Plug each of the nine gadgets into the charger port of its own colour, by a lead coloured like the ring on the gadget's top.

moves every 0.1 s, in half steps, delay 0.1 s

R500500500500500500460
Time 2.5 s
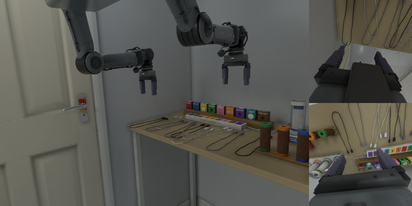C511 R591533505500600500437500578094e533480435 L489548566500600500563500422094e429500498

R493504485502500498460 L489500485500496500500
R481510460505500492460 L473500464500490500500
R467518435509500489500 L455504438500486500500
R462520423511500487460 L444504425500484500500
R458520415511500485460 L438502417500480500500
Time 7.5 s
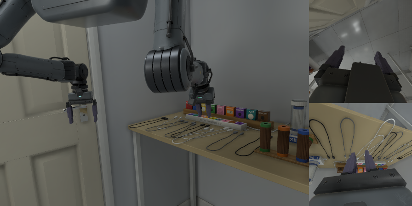C511 R549562487519588544408500539027e507508376 L417564488500600499599500512094e375493412

B500490581
B500490582
R500500500 B500490583
B501490584
B501490584
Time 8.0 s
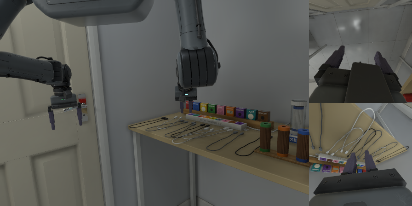C511 R532562511504588548400500508027e526508392 L405564471500600500591500542094e388493386

B500490584
B500490583
B500490582
B500490580
B500491578
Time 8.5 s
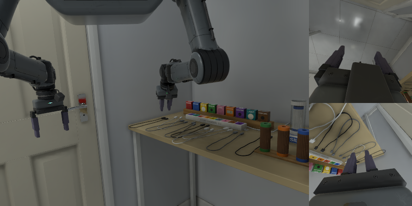C511 R507562529489588547403500477027e538508414 L399564451501600500573500569094e410493365

B500491575
B500491572
B500492568
B501492565
B500493560
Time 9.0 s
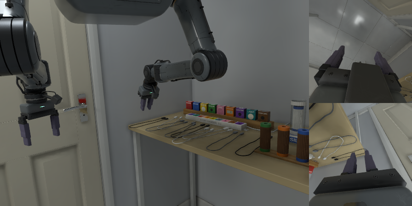C511 R482562537477588542413500451027e544508436 L400564433501600500551500586094e434493353

B500493555
B500494551
B500495546
B500495540
B500496533
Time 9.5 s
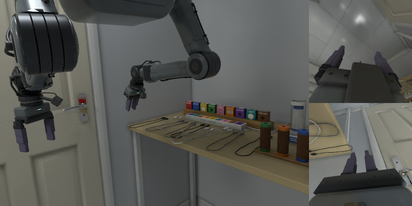C511 R463562539469588536424500435027e543508453 L403564421501600500533500594094e453493349

B500497527
B500497522
B500498516
B500499509
hold
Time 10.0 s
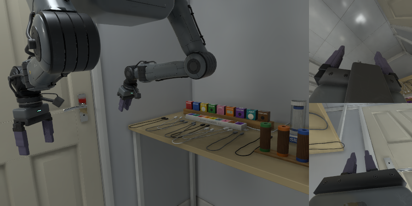C511 R455562539466588534430500428027e542508461 L405564415501600500525500597094e463493348

hold
hold
hold
R506478504504492496500
R513460513509480493500
R522464522515466485500
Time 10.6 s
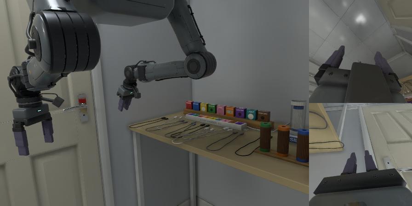C511 R455561539466588534432502427027e542508461 L405564415500600500525500597094e463493348

R530478526522456480500
R536488533526452478500
R539494535528452476500
R543496541530454474500
R549498544530456472500
